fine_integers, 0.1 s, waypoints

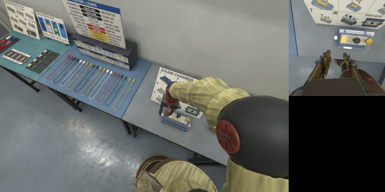R 352 309 201, -2 0 -100, 36 -93 -1, 46. Base. Camera 26 235 986, 38 29 -88, 61 -79 0
35188,30938,20077,-30822,-5734,237,4573,0,0,0

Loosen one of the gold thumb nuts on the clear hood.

40178,29373,16858,-30903,-5489,4,4575,14,78,-1
